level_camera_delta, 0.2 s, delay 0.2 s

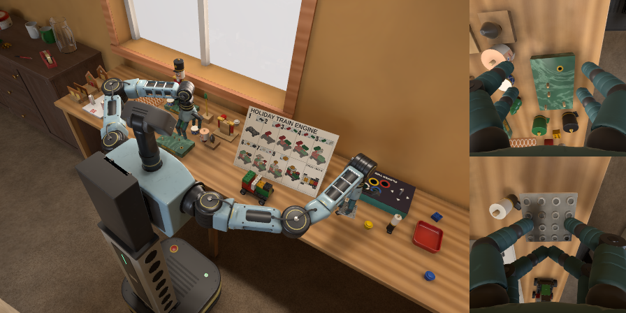R 448 1002 706, -1 100 -1, -43 -1 -90, 34, tips 19 -24 131, 19 26 131, -19 6 126, -19 -6 126. L -189 1011 1129, 0 100 1, -62 0 -78, 78, tips 18 47 131, 19 -47 131, -19 -47 131, -19 46 131. Base. Camera 1163, 2 73 69, 100 -3 0

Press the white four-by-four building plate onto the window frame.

R500500500500500500485t500518494i500470488m500494497r500506497 L500500500500500500499t500500500i500500500m500500500r500500500 B501626475
